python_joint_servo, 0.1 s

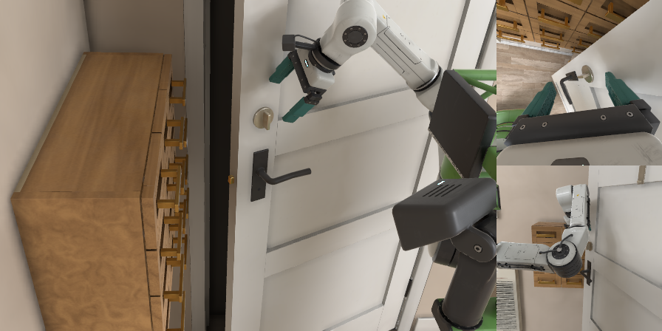R joints 114 89 -49 108 -94 98 -28, 578 -401 1252, 49 -31 -81, 21 -86 46, 94. Torso joints 416. Camera 747 589 1748, -8 -82 -56, -100 7 4
arm.servo_j([1.984, 1.551, -0.848, 1.884, -1.637, 1.702, -0.489])
arm.gripper.move(0.094)
torso.move(0.416)

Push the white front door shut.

arm.servo_j([1.984, 1.556, -0.851, 1.881, -1.649, 1.700, -0.490])
